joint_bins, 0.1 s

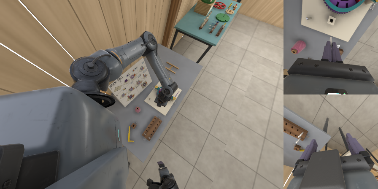R joints -29 7 -12 132 1 -103 12, 254 -197 220, 0 0 -100, 0 -100 0, 94. L joints 68 48 -112 105 -56 -22 16, 358 255 149, -1 0 -100, 80 -60 -1, 5. Torso joints 666. Base. Head 80 68. Camera 170 56 954, 6 37 -93, 98 -17 0

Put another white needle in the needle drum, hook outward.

128 128 128 128 128 128 128 255 135 135 123 121 131 138 87 1 128 128 128 128 128 128
